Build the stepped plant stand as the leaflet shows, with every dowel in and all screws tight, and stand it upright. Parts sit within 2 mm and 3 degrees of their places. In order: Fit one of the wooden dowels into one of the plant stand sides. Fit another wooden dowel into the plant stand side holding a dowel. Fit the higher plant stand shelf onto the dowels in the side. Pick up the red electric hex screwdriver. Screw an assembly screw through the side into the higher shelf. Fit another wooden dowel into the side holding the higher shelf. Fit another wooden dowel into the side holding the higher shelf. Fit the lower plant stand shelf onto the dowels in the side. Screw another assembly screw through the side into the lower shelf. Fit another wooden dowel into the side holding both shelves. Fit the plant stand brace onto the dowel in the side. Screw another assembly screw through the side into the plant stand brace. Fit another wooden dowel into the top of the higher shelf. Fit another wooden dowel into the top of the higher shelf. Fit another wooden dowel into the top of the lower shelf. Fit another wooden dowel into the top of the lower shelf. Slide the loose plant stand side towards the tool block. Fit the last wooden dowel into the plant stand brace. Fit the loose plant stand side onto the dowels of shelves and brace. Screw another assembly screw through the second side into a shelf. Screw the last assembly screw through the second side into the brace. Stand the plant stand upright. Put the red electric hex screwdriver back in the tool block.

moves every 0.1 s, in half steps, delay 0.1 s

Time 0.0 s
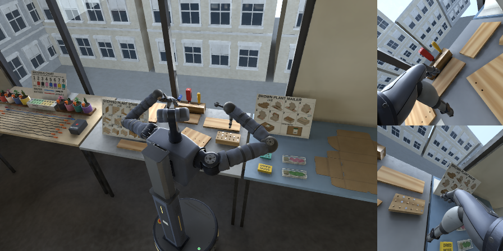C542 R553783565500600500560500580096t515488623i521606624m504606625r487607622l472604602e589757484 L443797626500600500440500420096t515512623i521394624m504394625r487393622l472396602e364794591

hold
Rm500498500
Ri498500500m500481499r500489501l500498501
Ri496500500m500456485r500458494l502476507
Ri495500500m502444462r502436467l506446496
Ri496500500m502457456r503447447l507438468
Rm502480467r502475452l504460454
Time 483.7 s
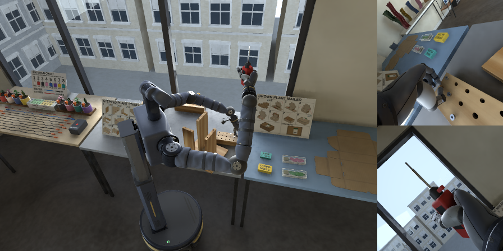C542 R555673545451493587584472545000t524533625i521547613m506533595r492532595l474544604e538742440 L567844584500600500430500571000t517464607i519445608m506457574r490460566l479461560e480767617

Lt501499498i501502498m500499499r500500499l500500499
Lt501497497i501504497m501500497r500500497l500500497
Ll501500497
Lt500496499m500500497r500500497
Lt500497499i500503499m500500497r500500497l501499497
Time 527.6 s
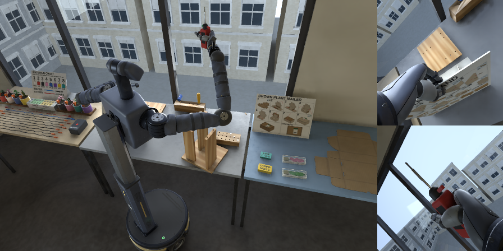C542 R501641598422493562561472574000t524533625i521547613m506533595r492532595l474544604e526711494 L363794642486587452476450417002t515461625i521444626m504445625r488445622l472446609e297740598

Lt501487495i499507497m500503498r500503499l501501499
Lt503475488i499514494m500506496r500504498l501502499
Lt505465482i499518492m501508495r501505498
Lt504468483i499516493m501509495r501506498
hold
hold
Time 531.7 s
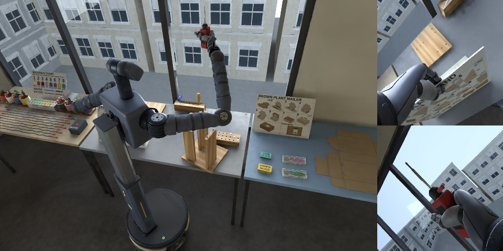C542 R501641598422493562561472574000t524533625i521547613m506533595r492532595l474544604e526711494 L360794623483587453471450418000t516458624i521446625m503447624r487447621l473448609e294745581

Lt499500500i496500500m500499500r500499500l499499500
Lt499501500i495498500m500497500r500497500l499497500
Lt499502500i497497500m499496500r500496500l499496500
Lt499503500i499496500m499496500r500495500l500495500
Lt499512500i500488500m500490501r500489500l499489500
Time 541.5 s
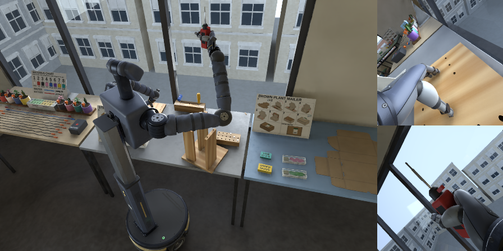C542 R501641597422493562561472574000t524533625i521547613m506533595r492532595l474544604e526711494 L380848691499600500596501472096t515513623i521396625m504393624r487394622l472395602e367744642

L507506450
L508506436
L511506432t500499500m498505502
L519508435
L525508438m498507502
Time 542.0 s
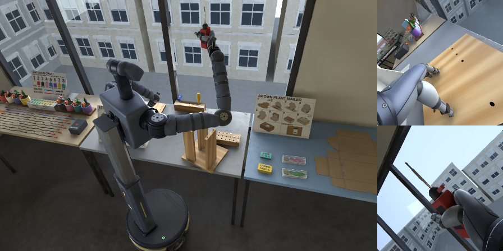C542 R501641597422493562561472574000t524533625i521547613m506533595r492532595l474544604e526711494 L382848677498600501596502472096t515512623i521396625m506389624r487394622l472395602e363741643

L537508448m498508502
L549508457m498510502
L560508467m498510502
L565508473t500501500m498511503
L567508477m499513503
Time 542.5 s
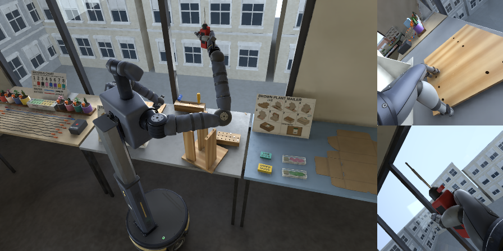C542 R500641597422493562561472574000t524533625i521547613m506533595r492532595l474544604e526711494 L395848667498600501596503472096t515512623i521396625m503389624r487394622l472395602e370743642

L566508480m500514503
L566508480
L566508480m501516502
L566508480m501517502
L567508481
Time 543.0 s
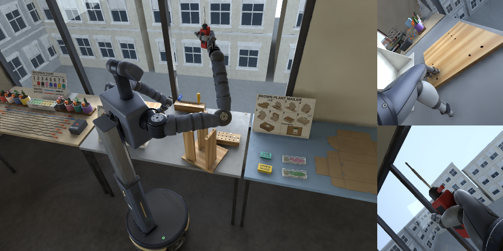C542 R500641597422493562561472574000t524533625i521547613m506533595r492532595l474544604e526711494 L411848662497600501596503472096t515512623i521396625m503391624r487394622l472395602e382747639

L569508480m501516502
L566508480m501514503
L566510480m501514503
L562504484m501496500
L561500482m500489498
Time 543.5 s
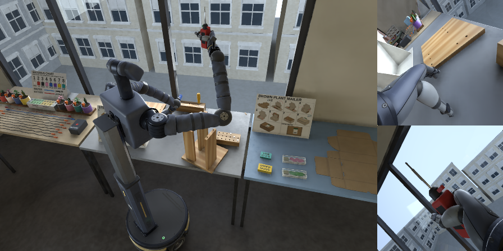C542 R501642598422493562561472574000t524533625i521547613m506533595r492532595l474544604e526711494 L427850658499600500596501472096t515512623i521396625m504406627r487394622l472395602e393750634

L560502481m500488498
L558504482
L552506483
L532504492
hold
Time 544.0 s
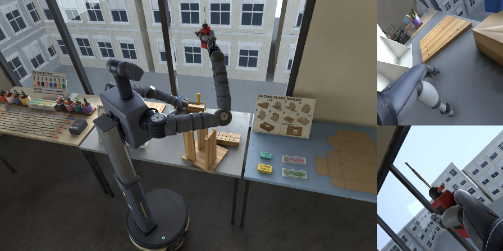C542 R501641597422493562561472574000t524533625i521547613m506533595r492532595l474544604e526711494 L442851653499600500596500472096t515513623i521396625m504394625r487394622l472395602e408754624

hold
hold
L498466501
L497436504499502498500
L490438524492512498500
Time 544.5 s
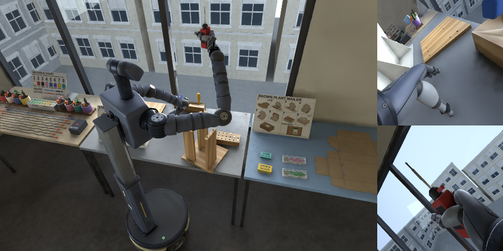C542 R501641597422493562561472574000t524533625i521547613m506533595r492532595l474544604e526711494 L442844654500600500596500472096t515513623i521396625m504394625r487394622l472395602e405749628

L478462544482520496500
L470478562479526495500
L468486570478530494500
L464490572482532492500
L463490573484534491500
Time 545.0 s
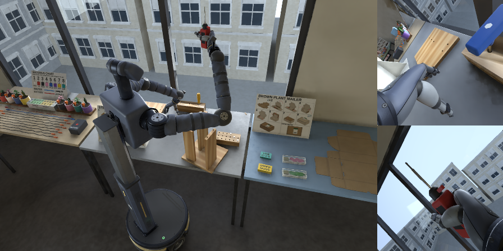C542 R501641598422493562561472574000t524533625i521547613m506533595r492532595l474544604e526711494 L435838669503598482586488450096t515513623i521396625m504394625r487394622l472395602e395743637

L463490573488536491500
L463490570490536490500
L462492569492534490500
L461492567494534489500
L460494561494536489500
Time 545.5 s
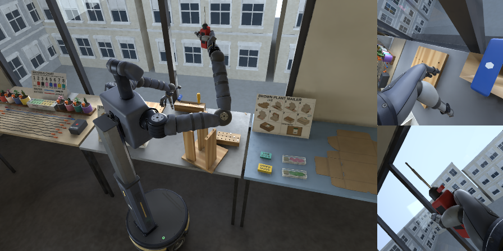C542 R501641598422493562561472574000t524533625i521547613m506533595r492532595l474544604e526711494 L425836688504596472564476427096t515513623i521396625m504394625r487394622l472395602e384739641

L462494555497536490500
L464496552500536491500
L462496548500536491500
L464498543501538490500
L466500537504538491500
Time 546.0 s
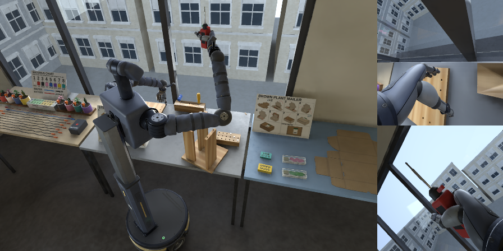C542 R501641598422493562561472574000t524533625i521547613m506533595r492532595l474544604e526711494 L416835700502595469536470412096t515512623i521396625m504394625r487394622l472395602e377739643

L466504530504536491500
L466504525503536494500
L466504521506536494500
L469508515506536494500
L468510508506536494500
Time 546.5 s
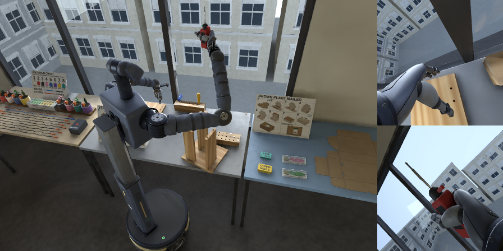C542 R501641598422493562561472574000t524533625i521547613m506533595r492532595l474544604e526711494 L406836708497596473499473404096t515513623i521396625m504394625r487394622l472395602e365739644

L471510505506536494500
L473510501507532496500
L481508499507524496500
L489504497504514498500
hold
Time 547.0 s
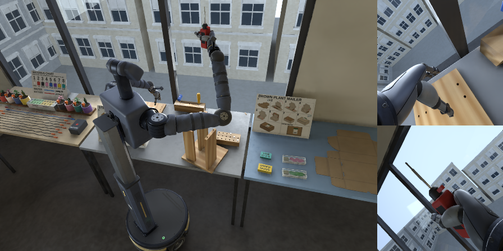C542 R501641598422493562561472574000t524533625i521547613m506533595r492532595l474544604e526711494 L400838709494598479473478406096t515512623i521396625m504394625r487394622l472395602e358740643

hold
L500500500
hold
hold
L499520498
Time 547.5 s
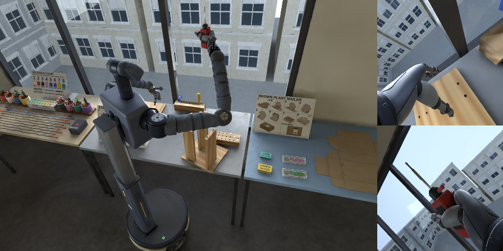C542 R501641598422493562561472574000t524533625i521547613m506533595r492532595l474544604e526711494 L400839709494598479473478406096t515512623i521396625m504394625r487394622l472395602e358740643

L497540499
L499546498
L499538498
L498522492
L492506482501502502500
